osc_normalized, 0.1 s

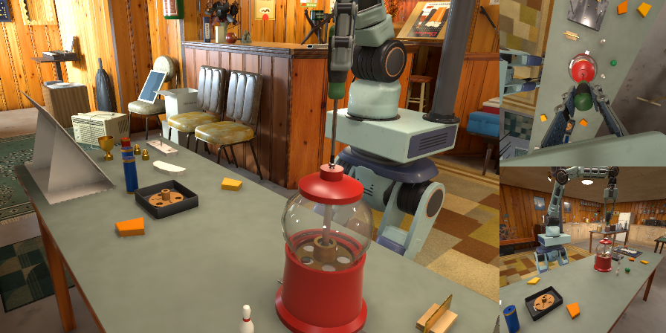R 457 279 447, 0 0 -100, 78 63 0, 30. Base. Camera 864 665 486, -51 -78 -36, -84 55 0

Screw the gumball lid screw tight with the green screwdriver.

[-0.001, 0.005, 0.003, -0.002, -0.006, -0.336, 1.00, 0.000, 0.000, 0.000]
